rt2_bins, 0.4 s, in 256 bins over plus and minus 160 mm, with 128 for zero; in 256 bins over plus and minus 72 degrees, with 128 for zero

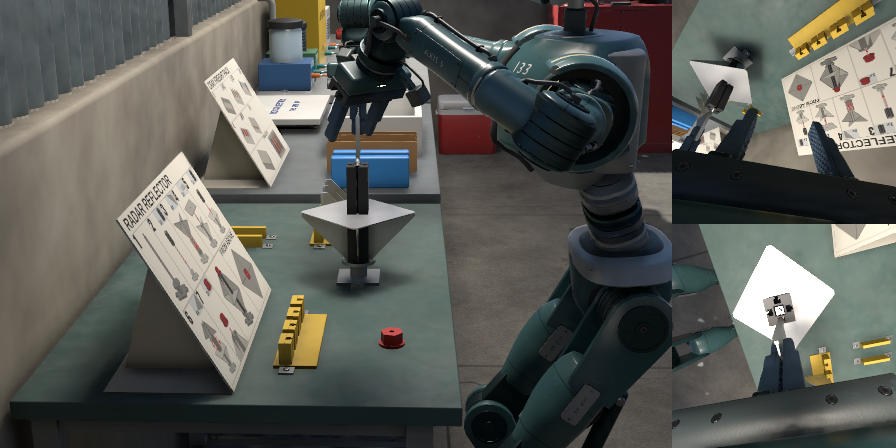R 407 -54 283, 0 11 -99, 100 1 1, 1. L 400 255 344, 35 -41 -84, 76 65 0, 60. Base. Camera 296 1805 664, 8 -95 -29, -100 -8 -2

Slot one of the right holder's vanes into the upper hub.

0 128 128 121 128 128 128 255 128 128 128 128 128 128 116 128 128 128
